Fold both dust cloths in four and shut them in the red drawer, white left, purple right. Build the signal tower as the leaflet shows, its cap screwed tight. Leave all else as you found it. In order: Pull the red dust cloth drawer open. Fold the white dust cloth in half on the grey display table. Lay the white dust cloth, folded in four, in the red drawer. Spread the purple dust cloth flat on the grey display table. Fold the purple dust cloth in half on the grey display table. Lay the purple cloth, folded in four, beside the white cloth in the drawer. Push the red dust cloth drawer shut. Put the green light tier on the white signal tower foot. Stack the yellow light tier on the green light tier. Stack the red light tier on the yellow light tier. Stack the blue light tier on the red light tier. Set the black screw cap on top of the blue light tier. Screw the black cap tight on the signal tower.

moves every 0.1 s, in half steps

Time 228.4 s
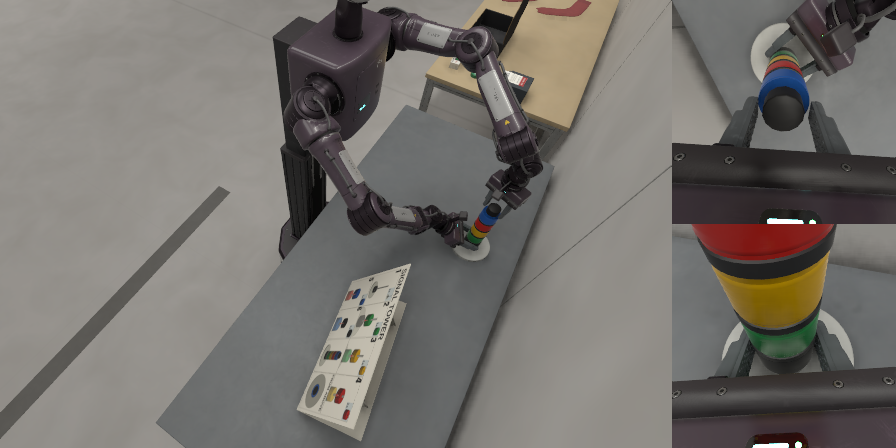C557 R632774412586550488487500401055e526688383 L629727413500600500439500579050e597636480

hold
L497498506500500500460
L497498506500500500460
L499498504500500500460
hold
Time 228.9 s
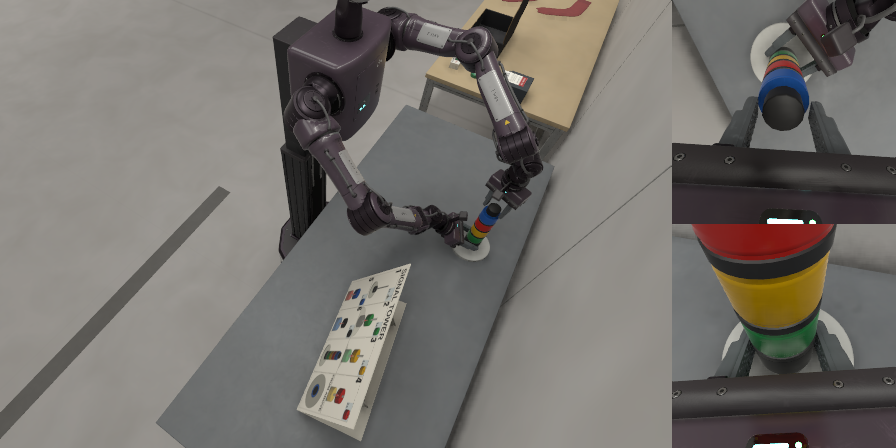C557 R632774412586550488487500401055e526688383 L629727413500600501439500579048e597636480

hold
L497500506498500500460
L497500506498506500500
L497500506500542500500
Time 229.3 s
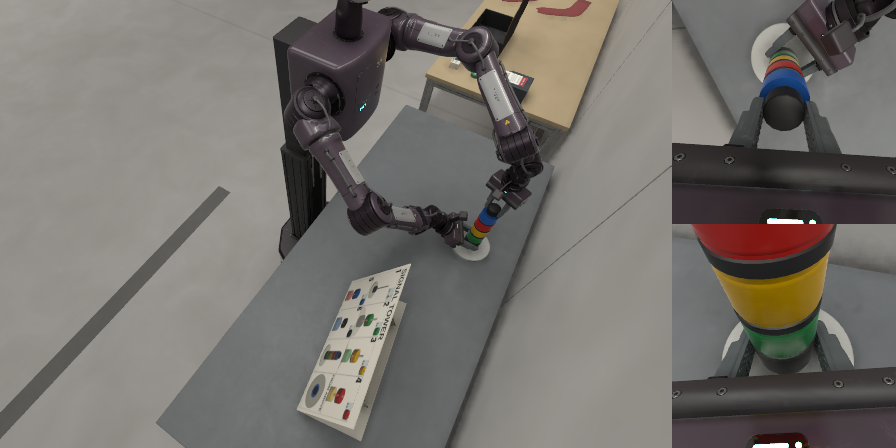C557 R632774412586550488487500401055e526688383 L630727412500600500444500583039e597636480

L497500506500582500500
L497500506500602500500
L497500506500606500500
L495498507500584500500
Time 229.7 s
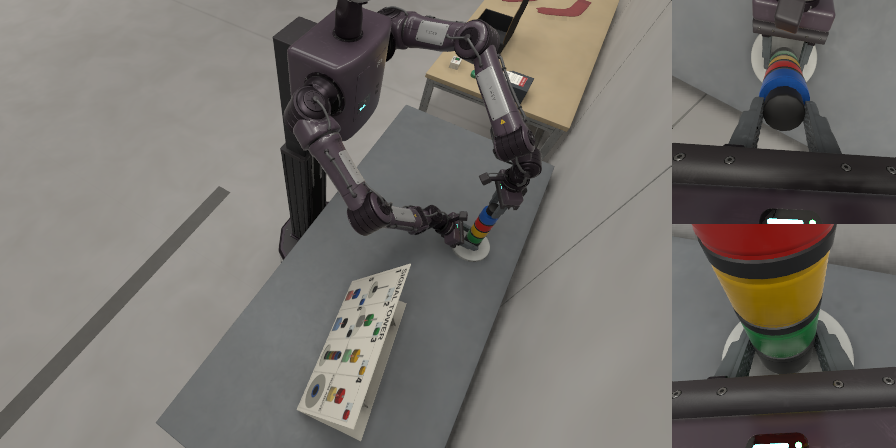C557 R632774412586550488486500401055e526688383 L630727412500600500515500599039e595631480

L495498507500542500500
hold
hold
L497498504500500500500
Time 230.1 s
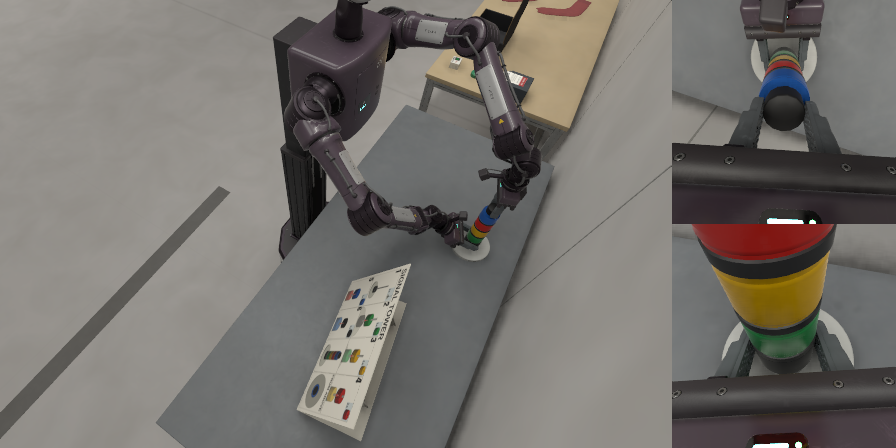C557 R632774412586550488487500401055e526688383 L630727412501600500525500597039e594629480

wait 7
L497498504
L497498504500500500511
hold
hold
hold
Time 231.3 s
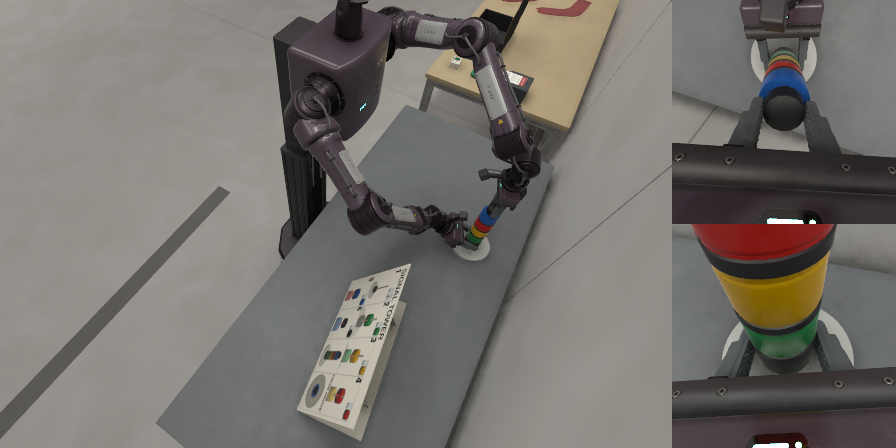C557 R632774412586550488487500401055e526688383 L629727412500600500525500597046e593629480

L499498504
hold
hold
L495500507
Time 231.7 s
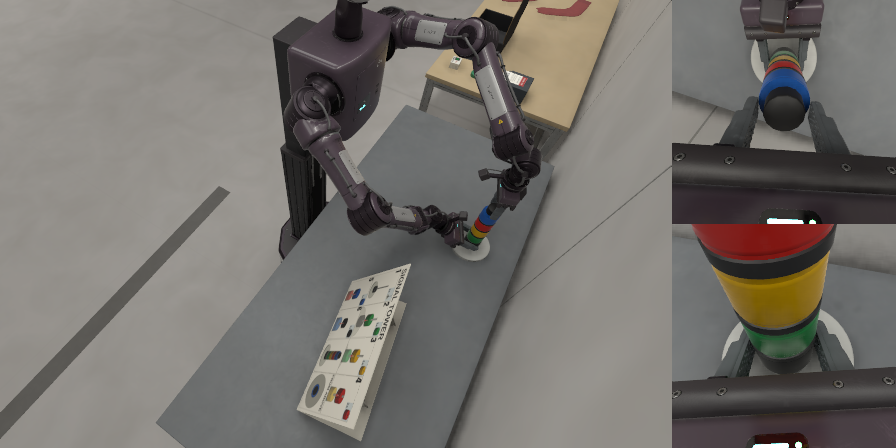C557 R632774412586550488487500401055e526688383 L629727412501600500525500597050e593629479

L493498509498502500500
L495498507498504500500
hold
hold
hold
